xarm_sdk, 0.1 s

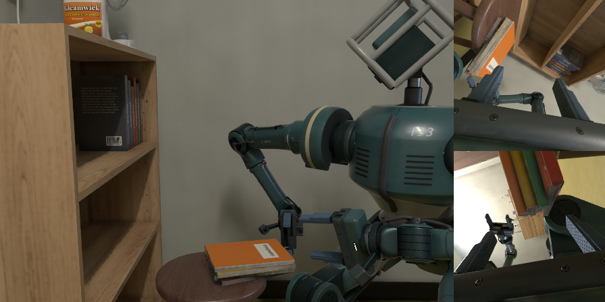R 115 -292 83, 80 60 -8, -10 0 -100, 106. L 321 -67 218, 8 -98 -20, 28 -17 95, 76. Camera 996 397 528, -67 -72 -16, -73 68 0
right.set_servo_cartesian([114.7, -291.5, 82.9, -94.5, 3.1, -53.4])
right.set_gripper_position(817)
left.set_servo_cartesian([321.2, -67.4, 218.4, 101.9, 15.0, 7.8])
left.set_gripper_position(584)

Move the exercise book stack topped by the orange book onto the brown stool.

right.set_servo_cartesian([117.3, -291.1, 95.3, -97.4, 1.2, -53.0])
left.set_servo_cartesian([321.2, -67.3, 218.5, 101.9, 15.0, 7.8])
